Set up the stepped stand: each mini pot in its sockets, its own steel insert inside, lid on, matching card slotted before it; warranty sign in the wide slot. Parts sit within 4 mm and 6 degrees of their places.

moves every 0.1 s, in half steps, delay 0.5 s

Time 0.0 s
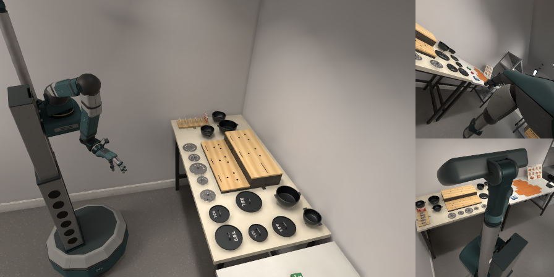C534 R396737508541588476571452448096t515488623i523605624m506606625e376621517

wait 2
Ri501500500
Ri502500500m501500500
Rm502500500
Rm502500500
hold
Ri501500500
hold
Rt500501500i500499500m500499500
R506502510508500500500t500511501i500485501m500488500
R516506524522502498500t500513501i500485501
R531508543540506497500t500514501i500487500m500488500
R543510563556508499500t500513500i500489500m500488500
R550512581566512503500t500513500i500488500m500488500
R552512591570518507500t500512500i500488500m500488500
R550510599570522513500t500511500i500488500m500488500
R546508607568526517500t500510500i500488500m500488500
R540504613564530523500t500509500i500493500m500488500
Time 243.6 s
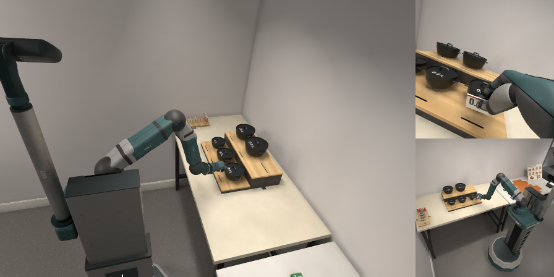C534 R536761543523584549591463519000t515540624i521553626m505554626e473646492

hold
hold
R496504514502498502500
R495512528502498504500
R493522532502498504500
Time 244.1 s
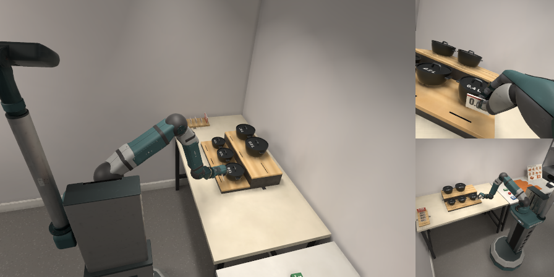C534 R538761536523584549591463519000t515540624i521553626m505554626e475646484

R492532526502498504500t501510497i500493497m500496498
R496534516
R498532508
R498524504502500500500
R498516502
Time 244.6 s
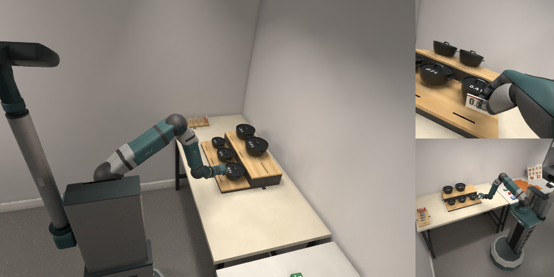C534 R538762540522584550591464520000t515540624i521553626m505554626e475648486

R496508498
R494504496
R492502498
R492500500
R494502504498498500500
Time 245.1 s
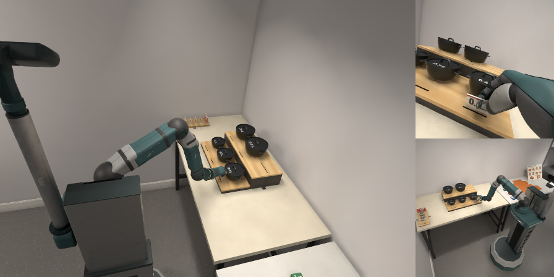C534 R537770544520583551592466520000t515540625i522553625m505553626e476655489

R496502506
R500502508502498498500
R502502510t502511496
R504506510504500496500
R506508508506500492500
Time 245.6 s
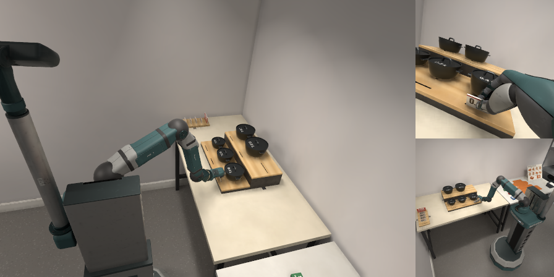C534 R535771543520583552592466520000t515539625i522553625m505553626e476656490

R508512504508500490500
R508510498508502490500
R508510494508502490500
R508510494506502492500
R506506496
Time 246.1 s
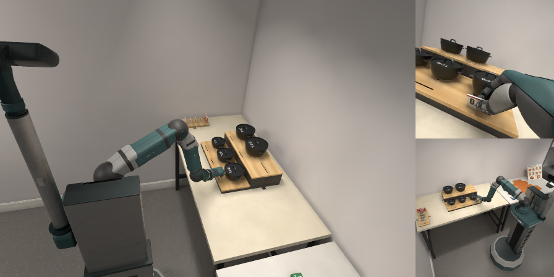C534 R535772545521582553591464521000t515540624i522553625m505553625e476657491

R502502498
hold
hold
Rt500508498i499493498m500498499
R502498500t500503499i500498499m500499499
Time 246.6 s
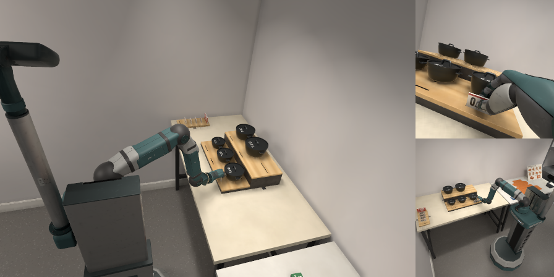C534 R537774545528577558588455517000t517540624i522554626m505553625e478664491

Rt500499500i500501500m500501500
Rt500497500i500503500m500503500
Rt500495500i500505500m500505500
R500496498502500498500t499493500i500506500m500507500
R502486488502502496500t499495500i500504500
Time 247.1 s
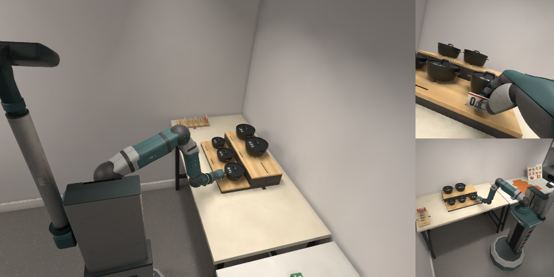C534 R537774545528576558588455517000t517540624i522555626m505553625e478664491

R502474478504504494500t499498500
R496472474502504498500
R488476476498502506500
R472478479494502514500i499499500
R458478479488500522500
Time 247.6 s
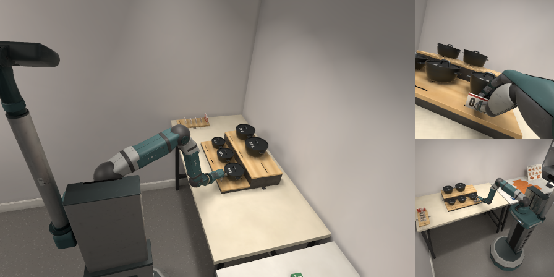C534 R538774545529576558587454517009t516535625i522560626m505558625e479664491

R450480477487500528500
R450482479485500530500
R458484483486500524500
R468488487490500518500
R482494494494500510500
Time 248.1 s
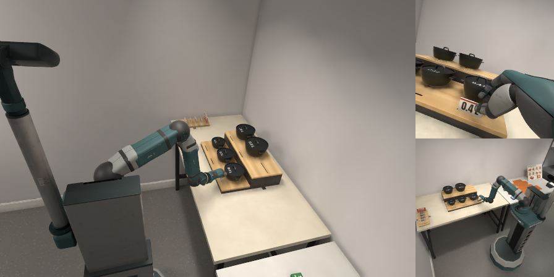C534 R535767539528577557589457515014t516532625i522561626m505561626e478656488

hold
hold
R500500500
hold
B503500500
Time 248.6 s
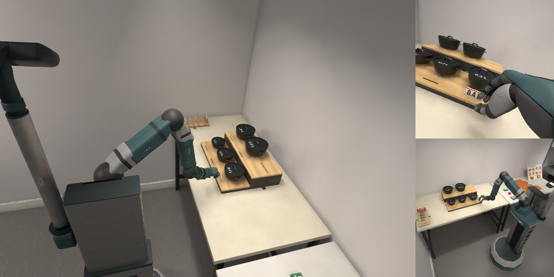C534 R523763533510587548596479518014t515532625i521561626m505561626e471640485

B508500500
B515500500
B522500500
B528500500
B533500500
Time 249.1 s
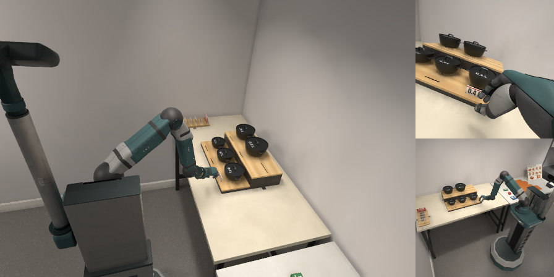C534 R522763533509588547596480518014t515532625i521561626m505561626e470640485

B539500500
B544500501
B550500501
B554500500
B558500500
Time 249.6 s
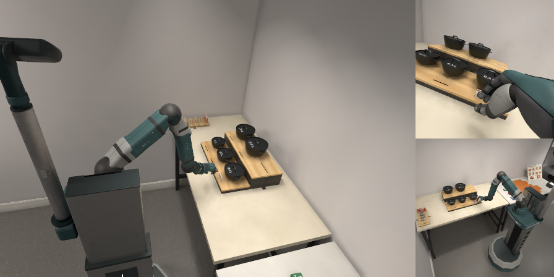C534 R519763543509588547596480518014t515532625i521561626m505561626e468640493

B562500500
B566500501
B568500501
B570500501
B572500500
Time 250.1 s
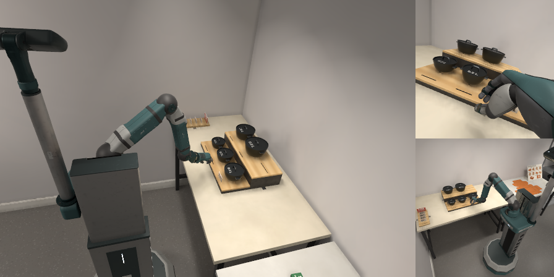C534 R512763568509588547596480518014t515532625i521561626m505561626e461640517

B574500500
B575500500
B575500501
B574500501
B573500500
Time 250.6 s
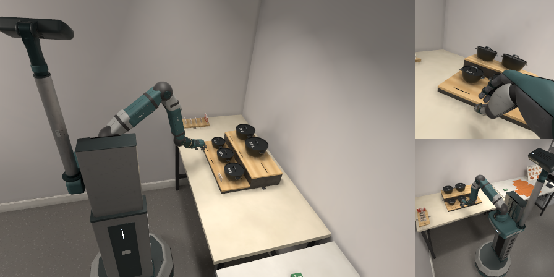C534 R502763603509588547596480519014t515532625i521561626m505561626e452640551

B572500500
B570500500
B567500501
B564500501
B561500501
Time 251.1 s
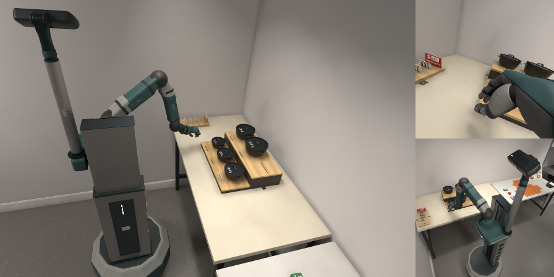C534 R491763642509588547596480519014t515532625i521561626m505561626e441640590

B557500500
B552500500
B547500500
B542500500
B537500500
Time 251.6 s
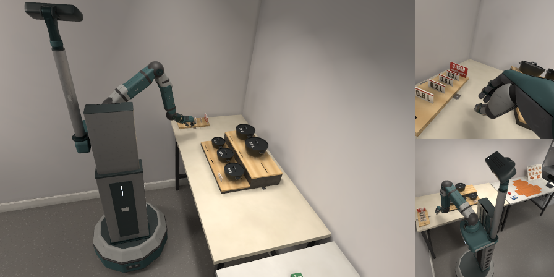C534 R481763677509588547596480519014t515532625i521561626m505561626e431640625

B532500500
B525500500
B519500500
B513500500
B507500500
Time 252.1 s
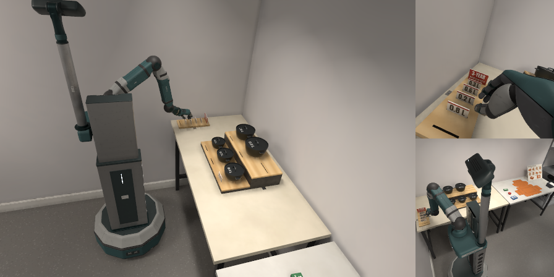C534 R474763702509588547596480519014t515532625i521561626m505561626e423640651

hold
hold
hold
hold
R500504500
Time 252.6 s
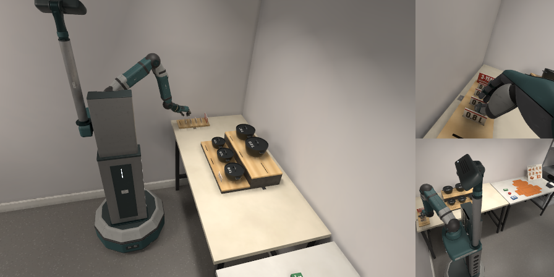C534 R471763713509588547596480519014t515532625i521561626m505561626e420640664

R504520496
R506538496500502500500
R506550496
R504552496
R502542498
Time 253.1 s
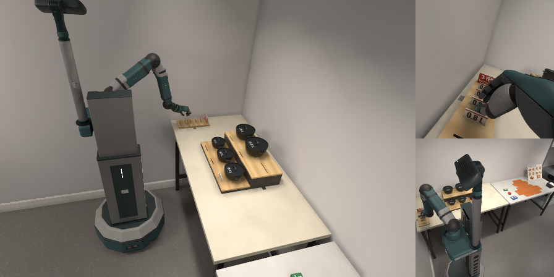C534 R471763713509588547596480519014t515532625i521561626m505561626e420640664

R500528498
R500514500
R500506498500500502500
hold
R500498500500500500500t500506500i500493500m500495500
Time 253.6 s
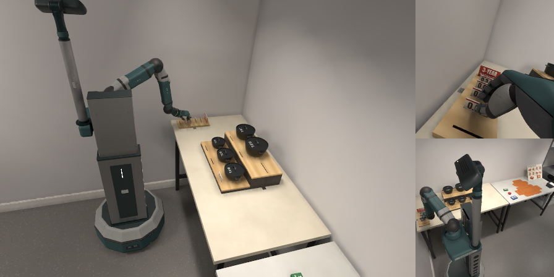C534 R472774712509588547596481518014t515532625i521561626m505561626e424648666

hold
R500500500t500506500i500492499m500494500
Rt500505500i500494499m500494500
R500498500t500502500i500498500m500494500
R500490500t500504499i500497499m500500499
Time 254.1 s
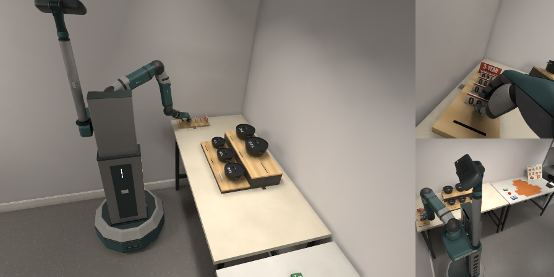C534 R472777712508588547597481518013t515533625i521560626m505561626e425652667

R500480500t500508496i500494497m500500498
R502470500t501512495i499492496m500499497
R506462502
R520448508500500498500t501510497i499493498m500497499
R538436513498500496500
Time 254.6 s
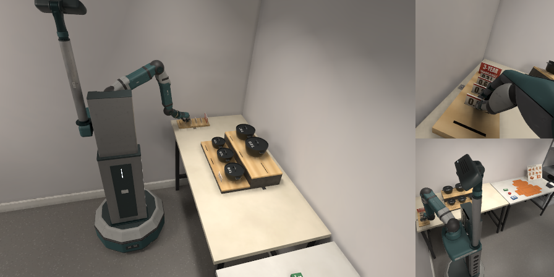C534 R472777712509588547597481518001t516538625i521553626m504553626e425652667

R558432521498500494500
R573438527498500492500
R581446529498500492500
R585452530498500492500
R589456530498500490500
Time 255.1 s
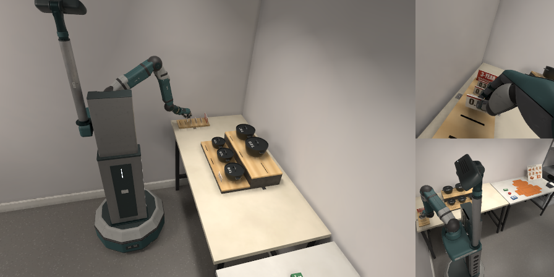C534 R475766713510588547596480518000t515539624i521552626m504555625e423644665

R591460530498500490500
R591462530498500490500
R591466530498500490500
R593468530498500488500
R589470528498500488500
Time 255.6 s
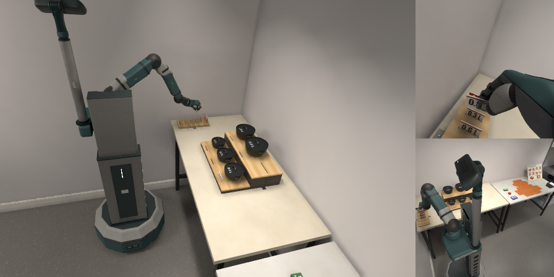C534 R496751720515588545595474519000t515539624i521552626m504554625e422639661

R576476525500500490500
R556482519500500494500
R530490509500500496500
hold
hold
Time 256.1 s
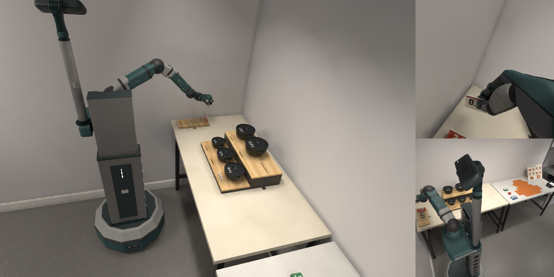C534 R520742729523587543592466520000t515539624i521552626m504554625e427647662

hold
hold
hold
R500502500
R500502502t502510496i499493497m500498499
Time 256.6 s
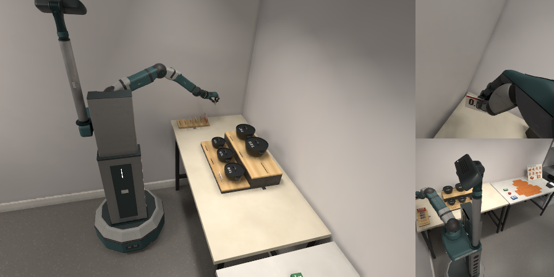C534 R531738732526587542591463521000t515539624i521552626m504554625e430655662

hold
R500500500
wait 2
B498500500
B493500500
B486500500
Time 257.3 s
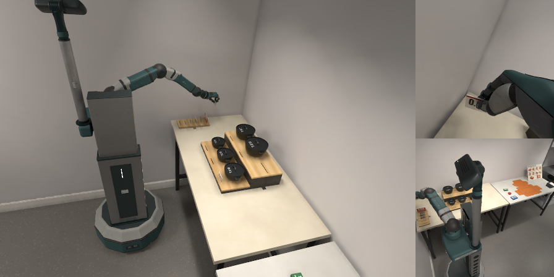C534 R531739732526587543590463521000t515539624i520552625m504554625e430655663

B478500500
B469500500
B462500500
B456500500
B450500500
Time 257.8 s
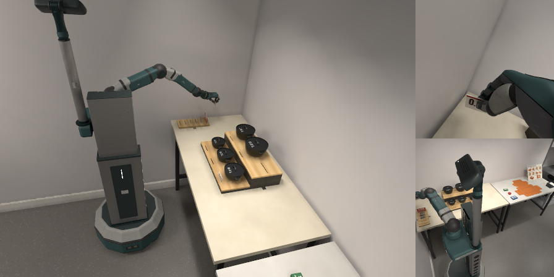C534 R531739731526587542590463521000t515539624i520552625m504554625e431655661

B444500499
B439500499
B435500500
B432500500
B430500500
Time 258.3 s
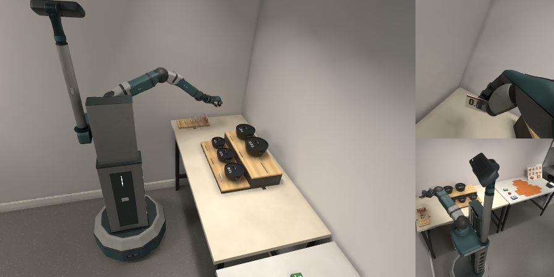C534 R536739712526587542590463521000t515539624i520552625m504554625e435655645

B428500499
B427500500
B428500500
B429500500
B431500499
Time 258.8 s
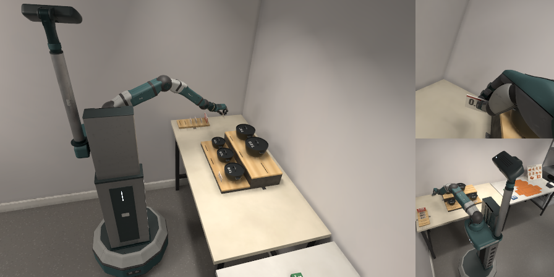C534 R546739679526587542590463521000t515539624i520552625m504554625e444655613

B433500499
B437500500
B441500500
B447500500
B453500500
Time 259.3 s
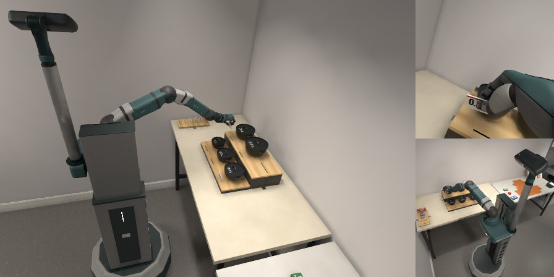C534 R556739642526587542590463520000t515539624i520552625m504554625e455655576

B459500500
B466500500
B473500500
B481500500
B488500500
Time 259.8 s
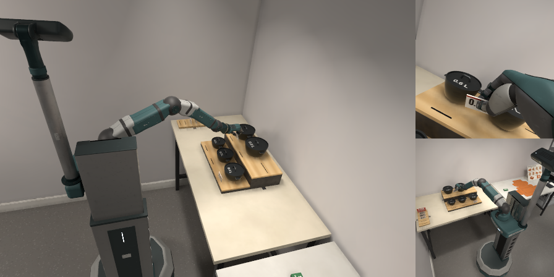C534 R565739611526587543591463520000t515539624i520552625m504554625e464655544

hold
hold
hold
hold
hold
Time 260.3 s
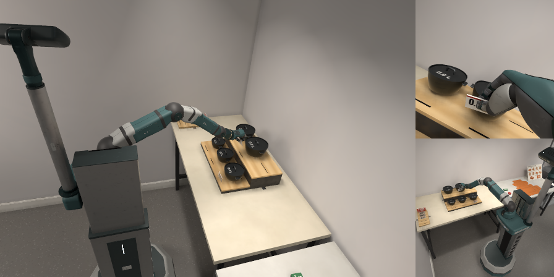C534 R569739596526587543591463520000t515539624i520552625m504554625e468655528

R506508480502504502500
R509520464504508504500
R511536458504510506500
R509548464502508504500
R506550480
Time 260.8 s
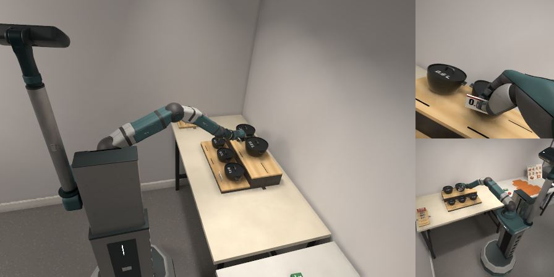C534 R569739596526587542591463520000t515539624i520552625m504554625e469655526

R504544490500502500500
R502530496
R500518498
R496506498
R492502498
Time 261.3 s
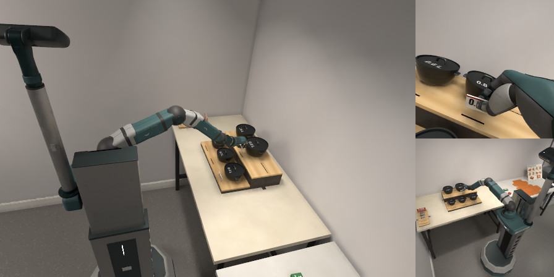C534 R571747588526587543593465514000t515539624i520552625m504554625e471658524

R492502498
R492502500
R494500502500500500500
R496500506
R500504510500500500500t503510497i500492497m500499500
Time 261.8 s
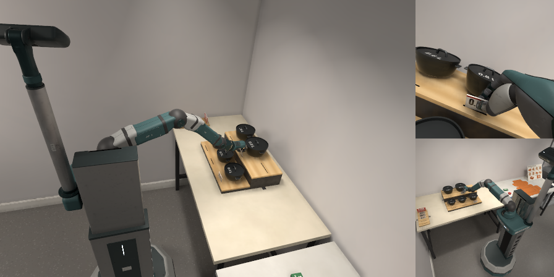C534 R571753587526586543593465513000t515539624i520552625m504554625e473663524

R504506510502500498500
R506506508504500494500
R506508504504500492500
R506512502506500490500
R508514500506500488500
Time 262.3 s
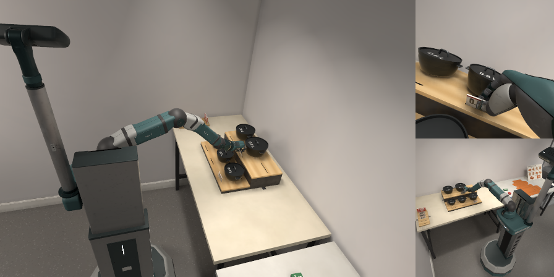C534 R570754588526586543593465514000t515539624i520552625m504554625e472662525

R508516496506500490500
R506516496504502492500
R504510498
R502504498502500498500
R502502500
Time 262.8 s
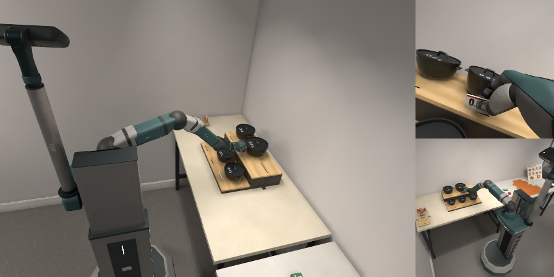C534 R572754588532583547590458512000t516540624i521552626m504555625e473665525

hold
Rt501507498i499492497
Rt500502499i500497499m500499500
R502500500t500499500i500501500m500501500
Rt500497500i500503500m500504500
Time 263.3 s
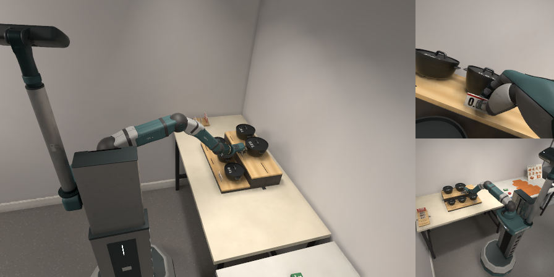C534 R573756588536580549588454510000t516539624i521553626m504554625e474669525

Rt500495500i500506500m500506500
Rt500493500i500509499m500506500
R500496498500500498500t499496500i500506499
R502484486502502496500i500502500
R502470476504504494500
R486472478
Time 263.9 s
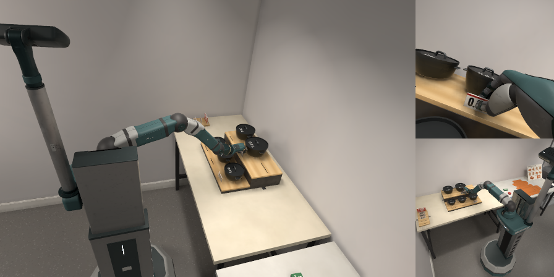C534 R573756588536580549588454510003t516537624i521555626m504556625e474669525

R462482487500500502500
R432496493498498510500
R410506498498496516500
R400512498496496520500
R396516498494494520500
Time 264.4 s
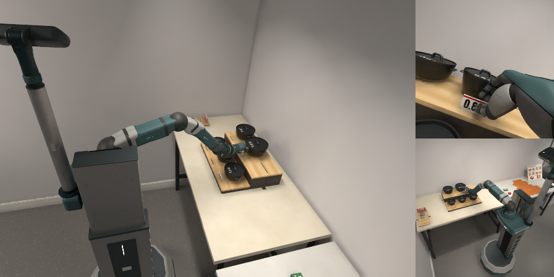C534 R574753585539578549587451508015t515532624i521562626m504561625e474666524

R396520500494494520500
R396522500494494520500
R396526500494494520500
R402530500494494518500
R422534501494494514500
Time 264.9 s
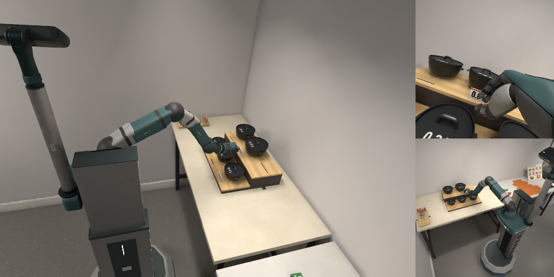C534 R555752582530581549591460510014t515532624i521561626m504561625e469652524

R446534501496496510500
R472522503498498506500
R490508502
hold
hold
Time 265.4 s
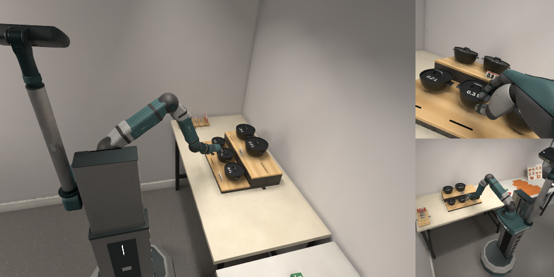C534 R528759581514587547596476517014t515532624i521561626m504561625e461642527

hold
B504500500
B511500500
B519500500
B527500500
B534500500
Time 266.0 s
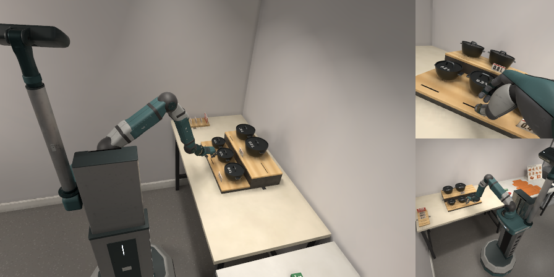C534 R520763581509589545596481519014t515532624i521561626m504561625e461643528

B541500499
B547500499
B553500500
B558500500
B563500499
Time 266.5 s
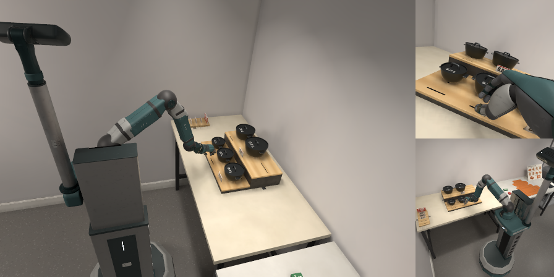C534 R518763589509589545596481519014t515532624i521561626m504561625e458643536

B567500499
B570500499
B571500500
B572500500
B572500499
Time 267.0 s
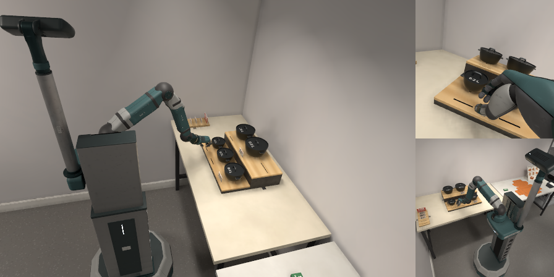C534 R511763613509589545596481519014t515532624i521561626m504561625e452643561

B572500499
B570500499
B568500500
B564500499
B560500499
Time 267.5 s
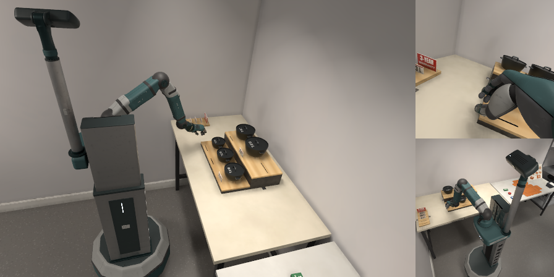C534 R502763649509589545596481519014t515532624i521561626m504561625e442643596

B555500500
B550500500
B543500500
B536500500
B529500500
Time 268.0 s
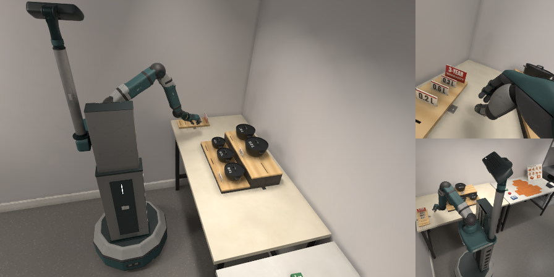C534 R492763685509589545596481518014t515532624i521561626m504561625e432643632

B522500499
B514500499
hold
hold
hold
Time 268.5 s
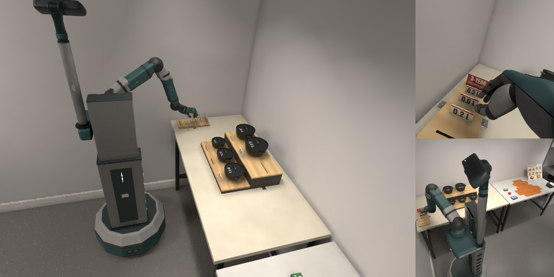C534 R486764709509589545596481518014t515532624i521561626m504561625e425643656

hold
hold
R496520504
R492538508502500502500
R492550508
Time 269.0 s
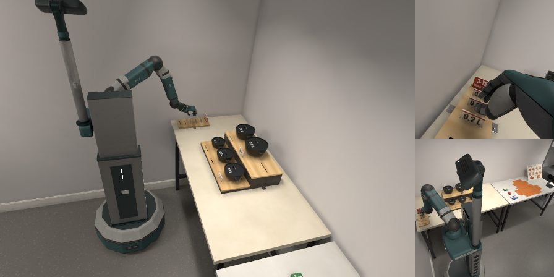C534 R484763715509589545596481518014t515532624i521561626m504561625e424643662

R494550506502500500500
R496542502
R498530500
R500514500
R500504500
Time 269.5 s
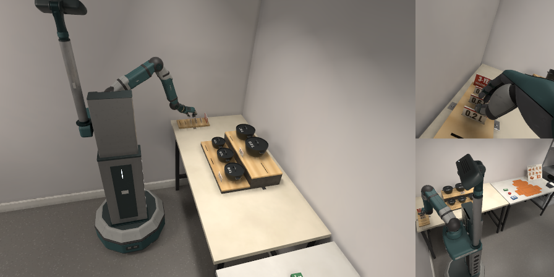C534 R483767716509589546597481518014t515532624i521561626m504561625e425646664

hold
Rt500504500i500494500m500495500
hold
Rt500504500i500493499m500495500
Rt500504500i500493499m500495500
